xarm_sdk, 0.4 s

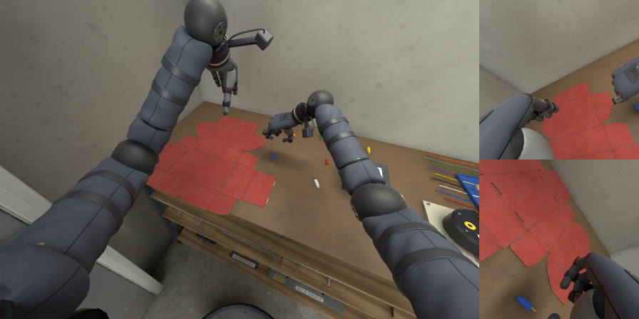R 707 -57 909, 23 -4 -97, 16 99 0, 22, tips 16 19 107, 17 69 108, 6 43 75, -10 40 66, -22 39 60. L 612 107 1116, 0 0 -100, -100 0 0, 96, tips 15 12 123, 21 -106 124, 4 -106 125, -13 -107 122, -28 -104 102. Base. Head 8 45. Camera 131 11 1365, 70 10 -71, 14 -99 0
right.set_servo_cartesian([707.3, -57.0, 909.3, 179.9, 13.7, 170.7])
right.set_gripper_position(194)
right.move_thumb(16.4, 19.3, 107.2)
right.move_index(16.9, 69.2, 107.8)
right.move_middle(6.0, 43.3, 74.6)
right.move_ring(-10.1, 40.2, 66.1)
right.move_little(-21.6, 38.8, 60.0)
left.set_servo_cartesian([612.2, 106.9, 1116.2, 180.0, 0.0, -90.0])
left.set_gripper_position(850)
left.move_thumb(15.1, 12.0, 123.1)
left.move_index(21.1, -105.7, 124.2)
left.move_middle(4.0, -106.2, 125.3)
left.move_ring(-12.5, -106.9, 121.5)
left.move_little(-28.1, -104.4, 102.2)
base.move(0.0, 0.0, 0.0)
head.move(7.9, 45.0)

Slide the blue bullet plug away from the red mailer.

right.set_servo_cartesian([710.0, -57.8, 886.7, 179.9, 13.8, 170.6])
right.set_gripper_position(131)
right.move_thumb(16.7, 23.6, 105.6)
right.move_index(17.2, 67.6, 108.6)
right.move_middle(6.0, 44.2, 74.3)
right.move_ring(-9.1, 40.2, 66.1)
right.move_little(-20.4, 38.8, 59.8)
left.set_servo_cartesian([612.1, 106.9, 1116.3, 180.0, 0.0, -90.0])
